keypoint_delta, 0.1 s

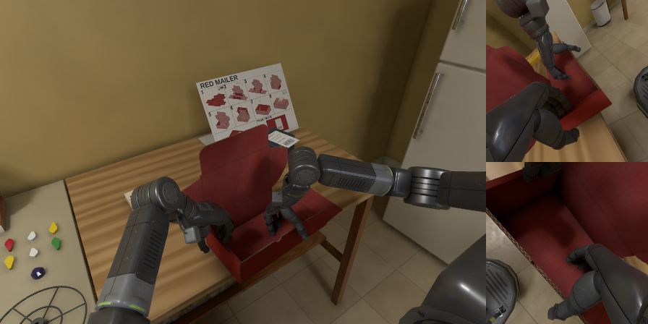R 112 619 548, 33 91 -26, -72 42 55, 89, tips 15 -6 124, 21 96 126, 4 100 124, -13 95 121, -27 95 107. L -76 567 474, 1 100 2, -81 2 -59, 36, tips 15 -21 125, 21 -73 125, 4 -70 122, -13 -73 121, -27 -75 109. Base. Camera 1496, -1 57 82, 100 2 0

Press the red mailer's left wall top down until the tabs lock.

R501511500503495499513498493t500502500i500501499m500499501r500498500l500499500 L498513500495499492502502498t500500500i501500500m499497504r500499500l500500500 B500500500
